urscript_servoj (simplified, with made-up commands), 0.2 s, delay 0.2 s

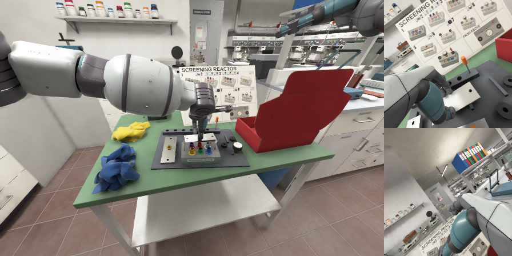R joints 80 60 8 134 -132 81 -77, 650 -362 453, 78 57 -26, 62 -75 24, 119, tips 21 -14 152, 30 130 154, 6 130 155. L joints 145 14 -110 101 66 -70 93, 763 -146 42, 2 0 -100, -100 3 -2, 35, tips 21 -29 153, 34 -82 154, 9 -86 154. Torso joints 285. Camera 264 -17 405, 83 -16 -54, -19 -98 0
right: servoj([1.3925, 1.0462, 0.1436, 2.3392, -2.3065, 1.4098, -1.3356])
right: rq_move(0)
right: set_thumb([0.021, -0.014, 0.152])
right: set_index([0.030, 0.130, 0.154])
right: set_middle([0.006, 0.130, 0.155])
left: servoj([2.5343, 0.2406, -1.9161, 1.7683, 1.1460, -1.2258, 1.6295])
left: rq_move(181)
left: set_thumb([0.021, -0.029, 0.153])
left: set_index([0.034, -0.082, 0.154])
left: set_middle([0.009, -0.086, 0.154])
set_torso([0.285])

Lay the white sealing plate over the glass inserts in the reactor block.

right: servoj([1.3905, 1.0462, 0.1458, 2.3402, -2.3061, 1.4099, -1.3356])
left: servoj([2.5912, 0.2677, -1.8760, 1.7977, 1.2051, -1.2412, 1.5746])
left: rq_move(217)
left: set_thumb([0.022, -0.037, 0.151])
left: set_index([0.033, -0.078, 0.153])
left: set_middle([0.009, -0.080, 0.153])
